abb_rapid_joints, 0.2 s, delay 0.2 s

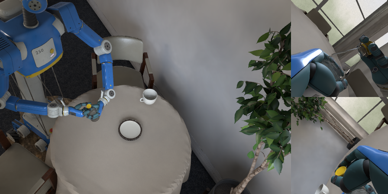R joints -10 17 -27 110 76 -15 27, 470 10 930, 21 98 -1, 98 -21 -5, 0, tips 17 37 122, 18 59 122, 7 46 59. L joints 30 37 -67 73 -11 45 146, 446 -11 837, -50 -87 2, -86 49 14, 4, tips 16 -36 120, 19 -59 121, 5 -50 115. Torso joints 656. Base. Camera 1209 -778 2402, -27 56 -78, 81 58 13
T_ROB_R: MoveAbsJ [-9.9,16.6,-26.9,110.5,76.2,-14.8,26.5], vmax, fine, tool0;
T_ROB_R: g_MoveTo 0.1;
T_ROB_R: Set_thumb [16.6,36.9,122.3];
T_ROB_R: Set_index [17.5,58.5,122.4];
T_ROB_R: Set_middle [6.6,45.5,59.4];
T_ROB_L: MoveAbsJ [29.9,36.7,-66.9,72.9,-11.3,45.0,146.1], vmax, fine, tool0;
T_ROB_L: g_MoveTo 3.7;
T_ROB_L: Set_thumb [16.3,-35.8,120.1];
T_ROB_L: Set_index [19.3,-59.0,120.5];
T_ROB_L: Set_middle [5.0,-49.9,115.4];
Set_torso [655.9];
Set_base [0.0,0.0,0.0];

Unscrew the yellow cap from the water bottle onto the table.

T_ROB_R: MoveAbsJ [-9.6,17.4,-27.0,110.5,77.8,-14.6,25.8], vmax, fine, tool0;
T_ROB_R: g_MoveTo 0.0;
T_ROB_R: Set_thumb [18.9,78.1,96.0];
T_ROB_R: Set_index [25.3,16.0,91.3];
T_ROB_R: Set_middle [6.5,45.0,62.5];
T_ROB_L: MoveAbsJ [30.1,36.5,-66.9,71.9,-11.2,46.6,146.0], vmax, fine, tool0;
T_ROB_L: g_MoveTo 0.0;
T_ROB_L: Set_thumb [19.3,-72.6,100.1];
T_ROB_L: Set_index [20.3,-36.0,110.5];
T_ROB_L: Set_middle [5.0,-54.2,119.0];
Set_base [-0.2,0.0,0.0];
